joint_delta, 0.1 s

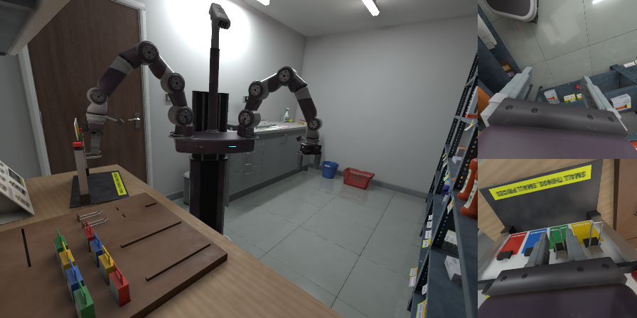R joints 69 15 19 107 -1 31 5, 198 -548 183, 4 -13 -99, 96 29 0, 34. L joints 43 16 35 98 0 31 -43, 322 432 116, 0 0 -100, 0 100 0, 94. Torso joints 766. Base. Camera 1216 -254 438, -91 31 -28, 30 95 7

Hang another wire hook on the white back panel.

R479441491541492525525500 L500501500499500500500500 B500500500
